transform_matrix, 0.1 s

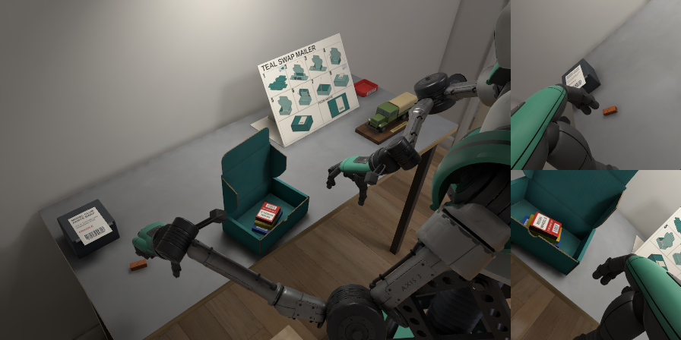R 331 -13 128, 6 0 -100, 99 -14 6, 81, tips 15 -1 125, 24 95 125, 7 95 125, -10 40 66, -21 39 59. L 561 444 163, 9 -3 -100, -96 28 -9, 81, tips 15 1 124, 24 -95 125, 7 -95 125, -10 -40 66, -21 -39 60. Base. Camera 68 807 919, 43 -62 -65, -82 -57 0
right matrix: 0.140 0.989 0.056 0.331 0.990 -0.140 -0.004 -0.013 0.004 0.056 -0.998 0.128; gripper: 0.081; thumb: 0.015 -0.001 0.125; index: 0.024 0.095 0.125; middle: 0.007 0.095 0.125; ring: -0.010 0.040 0.066; little: -0.021 0.039 0.059
left matrix: -0.278 -0.956 0.090 0.561 -0.961 0.277 -0.027 0.444 0.001 -0.094 -0.996 0.163; gripper: 0.081; thumb: 0.015 0.001 0.124; index: 0.024 -0.095 0.125; middle: 0.007 -0.095 0.125; ring: -0.010 -0.040 0.066; little: -0.021 -0.039 0.060
base: 0.000 0.000 0.000

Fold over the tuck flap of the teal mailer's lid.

right matrix: 0.140 0.989 0.055 0.331 0.990 -0.140 -0.004 -0.014 0.004 0.055 -0.998 0.128; index: 0.024 0.094 0.125; middle: 0.007 0.094 0.125
left matrix: -0.278 -0.956 0.089 0.562 -0.961 0.277 -0.027 0.444 0.001 -0.093 -0.996 0.162; ring: -0.010 -0.040 0.065; little: -0.021 -0.039 0.059
